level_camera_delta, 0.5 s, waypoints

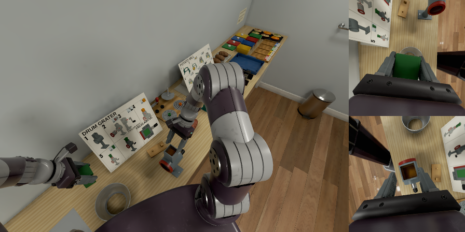R -2 646 352, -35 86 -37, -72 1 70, 56. L -329 612 215, 34 89 29, 68 -2 -73, 56. Base. Camera 933, 0 78 63, 100 0 0

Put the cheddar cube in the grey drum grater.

R535480510502567494500 L600490560508559487497 B500500500
